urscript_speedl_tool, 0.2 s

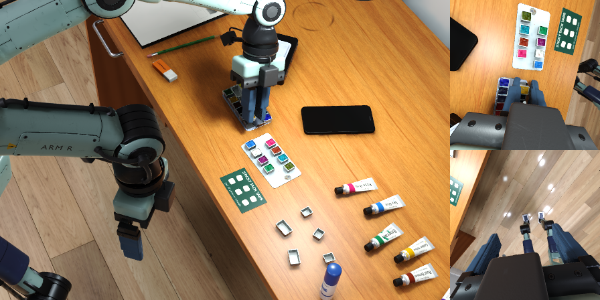R -93 970 564, 0 100 0, -29 0 -96, 94. L 91 1124 910, -4 91 -41, -86 -24 -46, 18. Camera 1165, 2 81 59, 100 -3 0

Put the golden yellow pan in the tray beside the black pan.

speedl(in_tool([0.000, 0.000, 0.000, 0.00, 0.00, 0.00]), a=5) # right
rq_move(0) # right
speedl(in_tool([0.000, 0.000, 0.000, 0.00, 0.00, 0.00]), a=5) # left
rq_move(211) # left
